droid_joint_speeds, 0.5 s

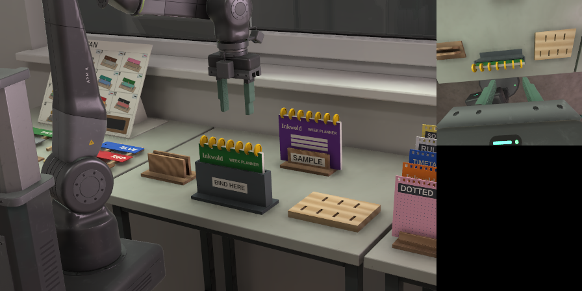R joints 29 11 91 0 78 -19, 354 -241 243, 0 0 -100, -19 -98 0, 56. Torso joints 340. Camera -1072 -891 704, 85 42 -33, 42 -91 -7

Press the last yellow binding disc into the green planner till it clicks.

[0.00, 0.00, 0.00, 0.00, 0.00, 0.01, 0.46, 0.000]
